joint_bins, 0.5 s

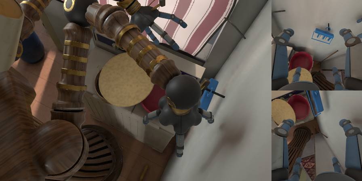R joints -51 113 59 131 59 93 -141, 443 -364 743, 11 -4 -99, -60 -80 -3, 195, tips 0 -110 179, 109 0 179, 0 109 179, -109 0 179. L joints 42 81 -70 123 -96 59 -11, 626 -73 692, 27 -76 -59, -16 -64 75, 195, tips 0 110 179, 110 0 179, 0 -110 179, -110 0 179. Torso joints 668. Camera 203 -456 1532, 22 31 -92, 81 -59 0

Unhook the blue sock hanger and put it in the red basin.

128 128 127 128 127 129 128 255 128 128 128 128 128 128 128 128 128 128 128 128 118 64 99 138 37 76 172 255 128 128 128 128 128 128 128 128 128 128 128 128 127
